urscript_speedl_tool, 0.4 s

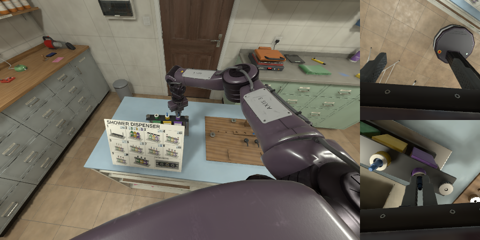R -10 589 504, 0 100 0, 89 0 46, 8. L -541 296 38, 0 100 0, 95 0 30, 110. Base. Head -17 52. Camera 754, 0 79 61, 100 0 0

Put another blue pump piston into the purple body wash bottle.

speedl(in_tool([-0.002, 0.000, 0.000, 0.00, 0.00, 0.02]), a=5) # right
rq_move(210) # right
speedl(in_tool([0.000, 0.000, 0.000, 0.00, 0.00, 0.00]), a=5) # left
rq_move(0) # left
set_base([0.000, 0.000, 0.000])
set_head([0.00, 0.00])
